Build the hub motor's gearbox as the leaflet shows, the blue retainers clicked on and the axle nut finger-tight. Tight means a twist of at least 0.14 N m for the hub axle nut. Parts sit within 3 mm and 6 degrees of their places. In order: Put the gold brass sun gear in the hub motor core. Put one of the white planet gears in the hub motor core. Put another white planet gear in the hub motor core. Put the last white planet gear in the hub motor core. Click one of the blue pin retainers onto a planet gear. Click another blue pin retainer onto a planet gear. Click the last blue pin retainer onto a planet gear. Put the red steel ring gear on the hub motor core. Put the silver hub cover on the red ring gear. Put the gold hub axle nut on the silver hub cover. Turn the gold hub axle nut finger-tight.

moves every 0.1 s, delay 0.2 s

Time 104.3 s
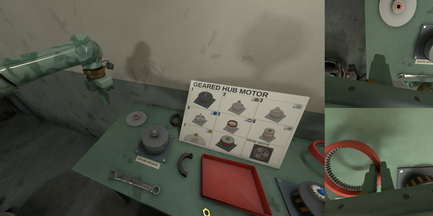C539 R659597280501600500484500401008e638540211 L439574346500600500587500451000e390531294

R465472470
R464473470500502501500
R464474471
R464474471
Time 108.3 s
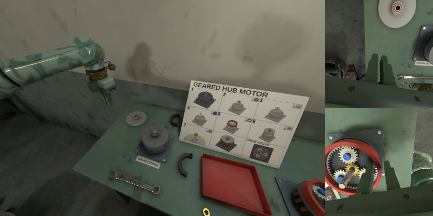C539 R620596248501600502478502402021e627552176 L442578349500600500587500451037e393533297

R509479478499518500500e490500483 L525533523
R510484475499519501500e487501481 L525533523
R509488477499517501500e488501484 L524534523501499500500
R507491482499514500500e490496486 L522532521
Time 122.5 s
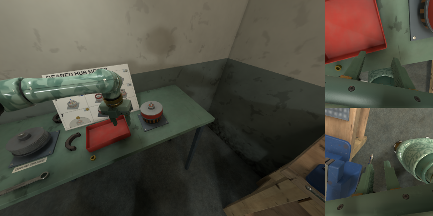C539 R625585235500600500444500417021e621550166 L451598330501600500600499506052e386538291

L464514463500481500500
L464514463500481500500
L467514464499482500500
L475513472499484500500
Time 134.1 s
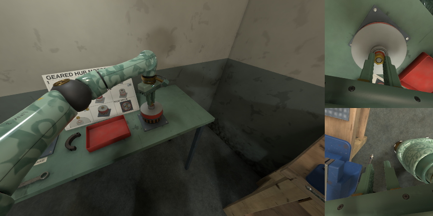C539 R625585235500600500444500417021e621550166 L486590366501600500422501438018e437543313

L501502498500557500500
L502502498500557499500
L502502498499557499500
L502502498499557500500
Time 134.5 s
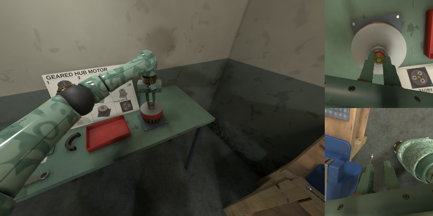C539 R625585235500600500444500417021e621550165 L486590366501600501401501515018e438548313

L502502498499557500500
L502501498499557499500
L502501498499554499500
L502501498499544499500
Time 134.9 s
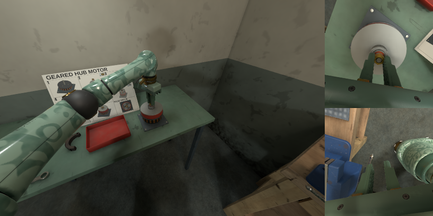C539 R625585235500600500444500417021e621550166 L486590366501600500444500583018e439552313

L502501498499532499500
L502501498500526499500
L504500497500525500500e513516497
L503501498499521500500e523526494
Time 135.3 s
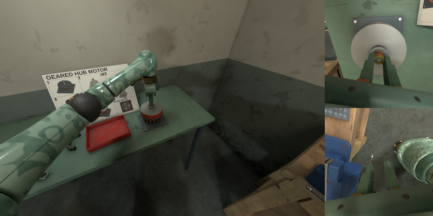C539 R625585235500600500444500417021e621550166 L486590366501600500493500600018e440554312

L503501498499511499500
hold
hold
hold
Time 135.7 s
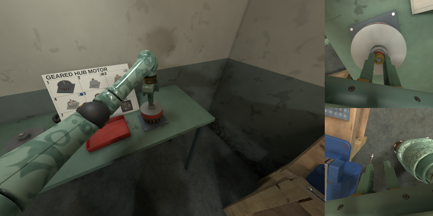C539 R625584235500600500444500417021e621550166 L486590366500600500512500599018e446560311

L503501498500501499512
hold
hold
hold
L499500499500491500500
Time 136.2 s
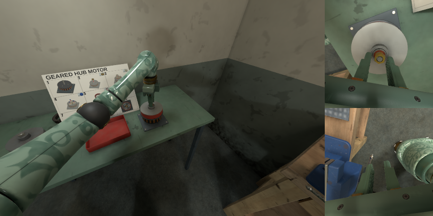C539 R625585235500600500444500417021e620550166 L487590365501600500512500599030e446561311

L499500499500470500500
L499499500500452500500e496494501
L499499500500444500500
L499499500500443500500e489487503
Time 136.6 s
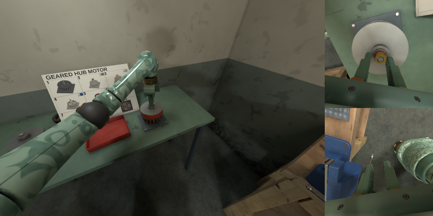C539 R625585235500600500444500417021e621550165 L487590365501600500484500599030e445559311

L499500500500443500500
L499499500500443500500
L500499499500443499500
L500499499500443500500
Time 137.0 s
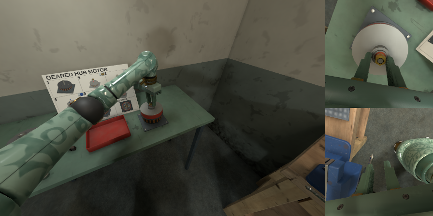C539 R625585235500600500444500417021e621550165 L487590365501600500416501554030e441555312

L500499500500444500500
L499499500500444500500
L499499500500443500500
L500500500500443500500
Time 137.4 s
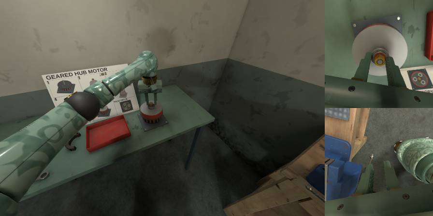C539 R625585235500600500444500417021e621550166 L487590365501600500403501474030e439551313

L500500500500443500500
L500499499500443500500
L499499499500443500500
L499499499500443500500
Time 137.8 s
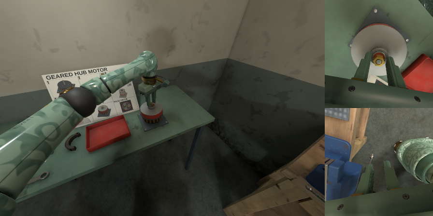C539 R625585235500600500444500417021e621550166 L487590365501600500455500411030e437547313

L500499500500443500500
L500499500500443500500
L500500500500444500500
L499500499500443500500
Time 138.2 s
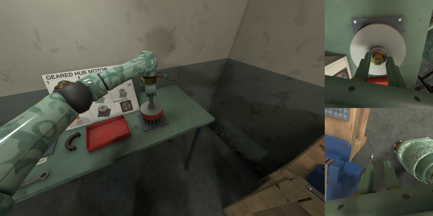C539 R625585235500600500444500417021e621550166 L487590365501600500537500407030e437543313

L500499499499443500500
L500499500500443500500
L500499500500443500500
L499499499500444500500
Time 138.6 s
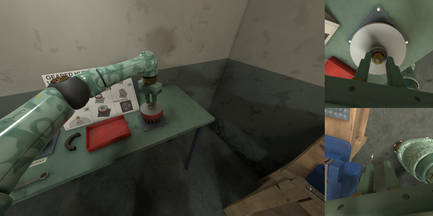C539 R625585235500600500444500417021e621550166 L487590365501600499594499465030e436539313

L499499500500443500500
L500500500500443500500
L500499500500443500500
L500499499500443500500
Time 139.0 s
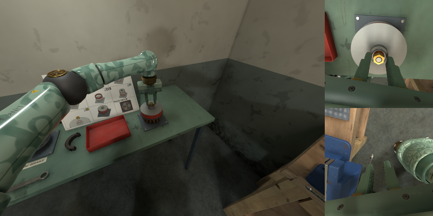C539 R625585235500600500444500417021e621550166 L487590365501600499589500546030e436535313

L499499499500444500500
L500499500500452500500
L500499500501473500500e501491499
hold
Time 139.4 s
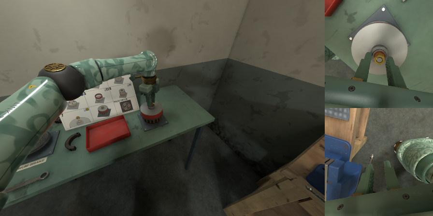C539 R625585235500600500444500417021e621550166 L486590365501600499527500596030e437531312

hold
hold
hold
L500500500500500500470
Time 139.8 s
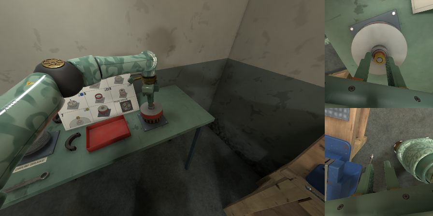C539 R625585235500600500444500417021e621550166 L487590365501600500512500599030e437530312

hold
hold
hold
hold
hold
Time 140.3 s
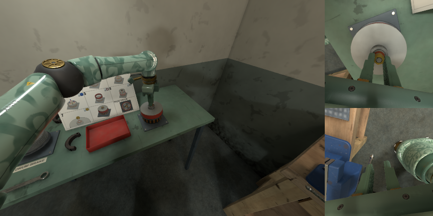C539 R625585235500600500444500417021e621550166 L487590366501600500512500599018e437530312

L500500499499523500500
L500500499499547500500
L499500499500557500500
L499500499500557500500
L500500499500557500500
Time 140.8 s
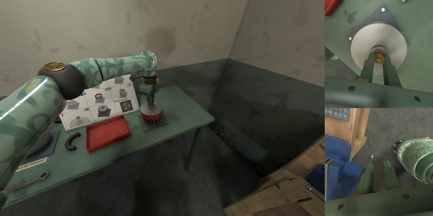C539 R625585235500600500444500417021e621550166 L487590366501600500561499579018e436533313

L500500499500557500500
L500500499499557500500
L500500499499557500500
L500500500500557500500
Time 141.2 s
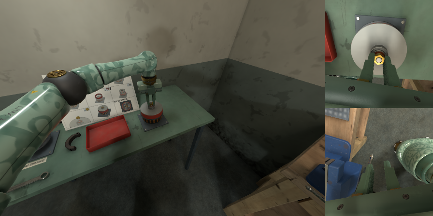C539 R625585235500600500444500417021e621550166 L486590365501600500600499507018e436538313

L500500500500556500500
L500500500500556500500
L500500499500557500500
L501500499500557500500
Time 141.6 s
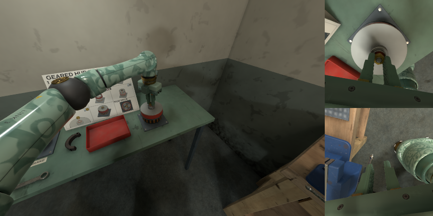C539 R625585235500600500444500417021e621550166 L486590366501600500572499431018e436542313

L501500499500557500500
L501500499500557500500
L501500499500558500500
L501500499500557500500
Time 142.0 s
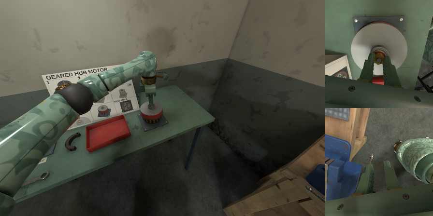C539 R625585235500600500444500417021e621550165 L486590366501600500497500400018e437547313

L501500499500557500500
L501500499499557500500
L501500498499557500500
L500500498500557500500
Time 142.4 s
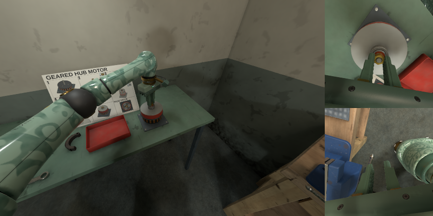C539 R625585235500600500444500417021e621550166 L486590366501600500424501435018e439550313

L500499498500557500500
L500499498500557500500
L500499498500557500500
L500499498500557500500
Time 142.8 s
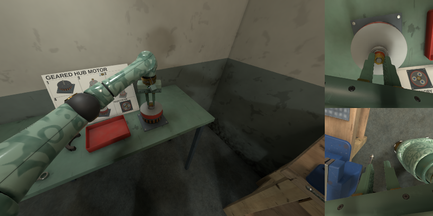C539 R625585235500600500444500417021e621550165 L486590366501600501401501513018e440554312

L500499498499557500500
L500499498499557500500
L499499499500556500500
L499499499500549500500
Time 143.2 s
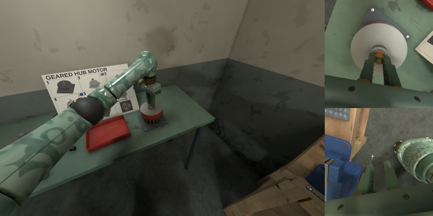C539 R625585235500600500444500417021e620550165 L486590366501600500444501583018e442557311

L499499499500542500500
L499499499500536500500e509509497
L499499499500522500500
L499499499500508500500
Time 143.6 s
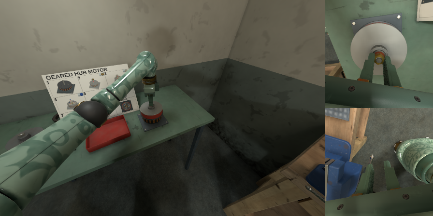C539 R625585235500600500444500417021e620550165 L486591366501600500505500600018e445561311

hold
hold
L499499499500500500512
hold
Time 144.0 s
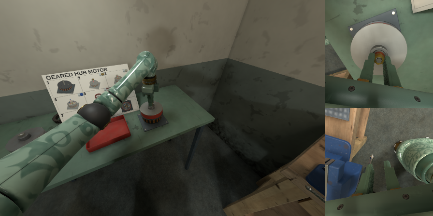C539 R625585235500600500444500417021e620550165 L486591366501600500513500599018e446561310

hold
hold
L500499500500487500500
L500499500500465500500
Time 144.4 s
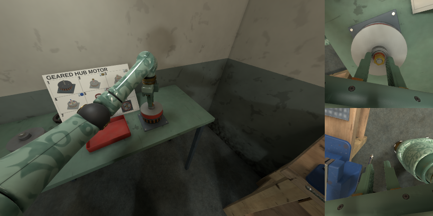C539 R625585235500600500444500417021e621550166 L486591366501600500513500599030e446561310

L500499500500449500500
L500500499500443500500
L499500499500443500500
L499500500500443500500
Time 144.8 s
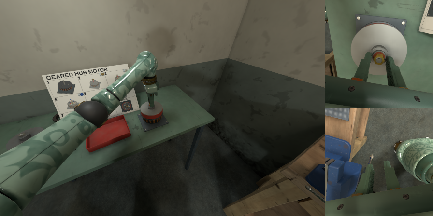C539 R625585235500600500444500417021e621550166 L486590366501600500450501587030e443559311

L500499500500443500500
L500499500500443500500
L500499499500443500500
L500500499500444500500
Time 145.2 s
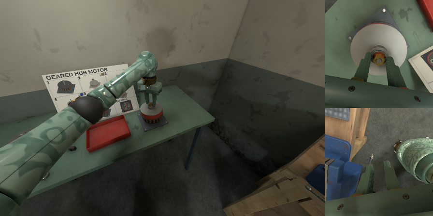C539 R625585235500600500444500417021e621550166 L486591366501600500402501521030e441555312

L500500500500444500500
L500499500500443500500
L499499499500443500500
L499499499500443500500
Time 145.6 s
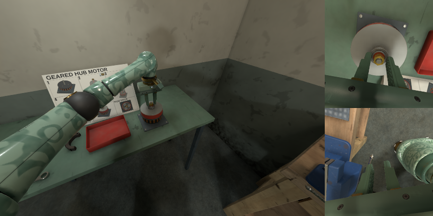C539 R625585235500600500444500417021e621550166 L486591366501600500419500442030e439551313

L500500500500443500500
L500499500500443500500
L500499499500444500500
L500499499500444500500
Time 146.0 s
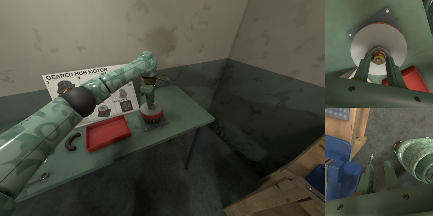C539 R625585235500600500444500417021e621550166 L486591366501600500489500401030e437547313

L500500499500443500500
L500499500500443500500
L500499500500443500500
L500499500500443500500
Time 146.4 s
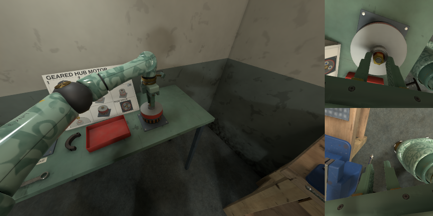C539 R625585235500600500444500417021e621550166 L486591366501600500567499425030e437543313

L500500499500443500500
L500499499500443500500
L500499499500443500500
L499499500500444500500
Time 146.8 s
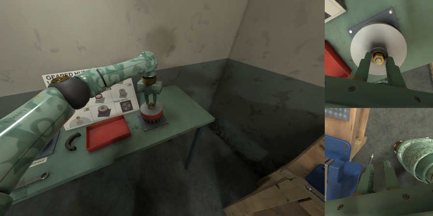C539 R625585235500600500444500417021e621550166 L486591366501600499600499500030e436539313

L500500500500444500500
L500500500500443500500
L500499499500443500500
L500499499500443500500e500486498
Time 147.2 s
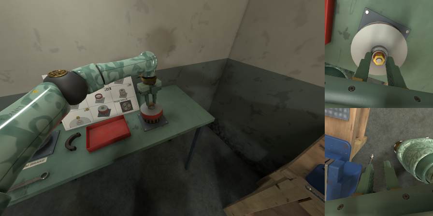C539 R625585235500600500444500417021e621550166 L487591366501600499567500574030e436535313

L500499500501456500500
L500499500501478500500
hold
hold
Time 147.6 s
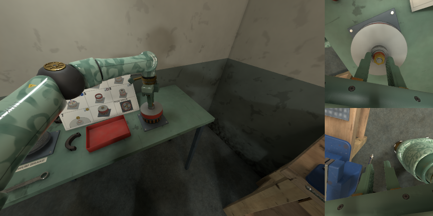C539 R625585235500600500444500417021e621550166 L487591366501600500512500599030e437531313

hold
hold
L500500499500500500470
hold
hold
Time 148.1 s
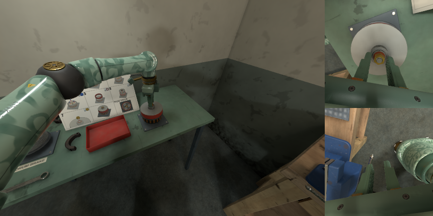C539 R625585235500600500444500417021e621550166 L487591366501600500512500599018e436531312

hold
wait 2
L499500499499522500500
L499500499499544500500
L499500499500553500500
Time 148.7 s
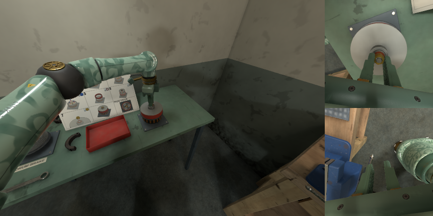C539 R625585235500600500444500417021e621550166 L487591366501600500524500597018e436532312

L499500499500553500500
L499500499499553500500
L500500499500553500500
L500500500500554500500
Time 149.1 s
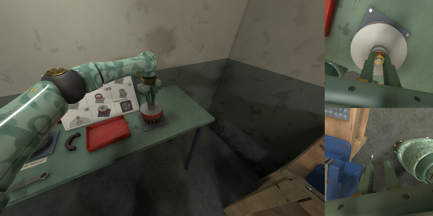C539 R625585235500600500444500417021e621550166 L486591366501600500585499553018e436537313

L500500500500554500500
L500500500500553500500
L500500500500553500500
L500500500500553500500
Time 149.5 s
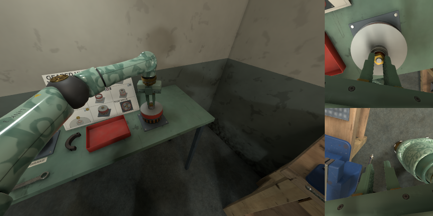C539 R625585235500600500444500417021e621550166 L486591366501600500597499477018e436541313

L500500500500553500500
L500500500500553500500
L500500500500554500500
L500500499500553500500
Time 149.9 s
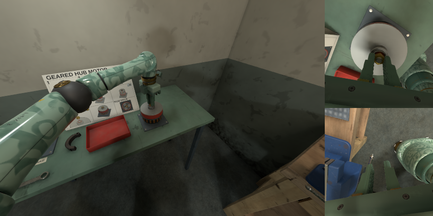C539 R625585235500600500444500417021e621550166 L486591366501600500552499415018e437545313

L501500499500553500500
L501500499500553500500
L501500499500554500500
L501500499500554500500
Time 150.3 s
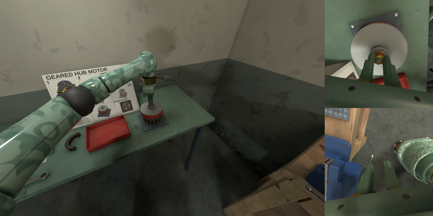C539 R625585235500600500444500417021e621550166 L486591366501600500477500403018e438549313

L500500499500553500500
L500500499500553500500
L500500499500553500500
L500500499500554500500
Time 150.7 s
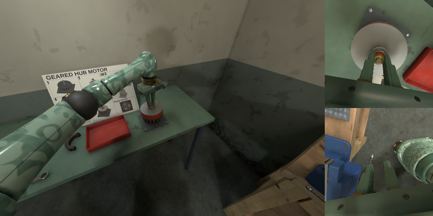C539 R625585235500600500444500417021e621550165 L486591366501600500415501448018e439552312

L500500498500554500500
L500500498500553500500
L500500498500553500500
L500500498500553500500
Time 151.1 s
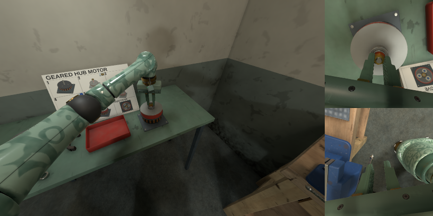C539 R625585235500600500444500417021e620550165 L486591366501600500403501523018e440555312

L499499499500553500500
L499499499500553500500
L499499499500553500500
L499499499500547500500
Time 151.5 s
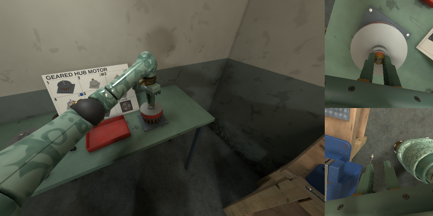C539 R625585235500600500444500417021e620550165 L486591366502600500448501585018e443558311

L499499499500540500500
L499499499500534500500e511509497
L499499499500520500500
L499499499500507500500
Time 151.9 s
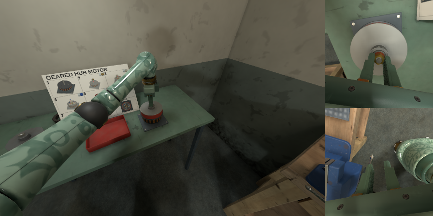C539 R625585235500600500444500417021e621550165 L486591366502600500506500600018e446561310

hold
hold
L499499499500499501512
hold
